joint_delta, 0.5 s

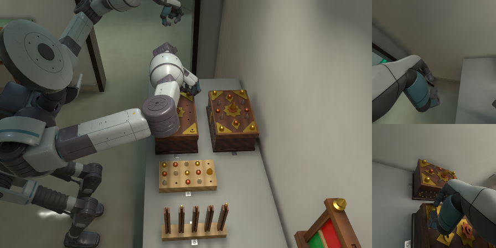R joints 135 -6 -97 87 -112 103 -59, 691 277 144, 1 1 -100, 87 -50 1, 6, tips 26 39 133, 27 74 136, 9 56 79. L joints 152 83 -84 112 70 -103 60, 620 556 377, -1 0 -100, -77 -64 1, 10, tips 24 -37 133, 26 -79 135, 9 -54 93. Torso joints 290. Base. Camera 587 -807 1130, 6 66 -74, 100 -6 2

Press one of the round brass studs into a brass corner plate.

R504500502500506504496494t501527485i505475484m500499500 L501500501500500499500501t500501500i500500500m500500500 B500500500
